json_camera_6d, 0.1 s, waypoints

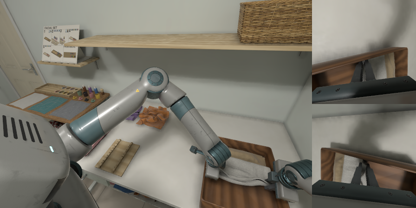R 493 354 643, 20 57 80, -30 81 -50, 15. L 267 320 725, 20 57 80, 30 -81 50, 10. Base. Camera 1533, -7 -84 -54
{"right": {"position": [0.493, 0.354, 0.643], "rotation": [0.931, 0.144, -0.334, -0.304, 0.812, -0.498], "gripper": 0.015}, "left": {"position": [0.267, 0.320, 0.725], "rotation": [-0.931, -0.144, 0.334, 0.305, -0.810, 0.501], "gripper": 0.010}, "base": [0.000, 0.000, 0.000]}

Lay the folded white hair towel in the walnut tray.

{"right": {"position": [0.489, 0.367, 0.637], "rotation": [0.931, 0.143, -0.335, -0.302, 0.817, -0.491], "gripper": 0.010}, "left": {"position": [0.262, 0.333, 0.719], "rotation": [-0.931, -0.145, 0.334, 0.303, -0.818, 0.489], "gripper": 0.006}, "base": [0.000, 0.000, 0.000]}
